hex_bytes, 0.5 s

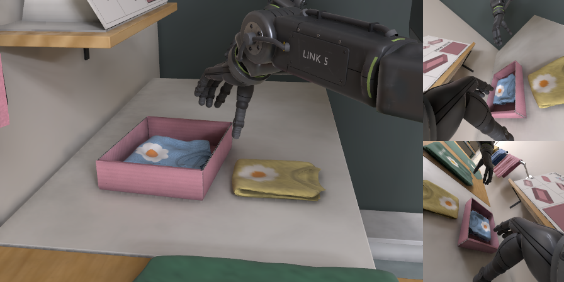R 86 256 1113, -28 96 -5, -66 -23 -72, 81, tips 13 -11 103, 18 89 104, 4 89 105, -11 90 102, -23 86 87. L 21 255 755, -23 96 15, 33 22 -92, 81, tips 12 10 103, 18 -88 105, 3 -90 105, -11 -90 102, -24 -88 86. Base. Camera 429, 0 37 93, 100 1 0

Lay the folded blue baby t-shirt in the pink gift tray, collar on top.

7F955B6C474D9609FE0008008008008008008008008008008008008008008008008569997208B98FA603000800800800800800800800800800800800800800800800800800800
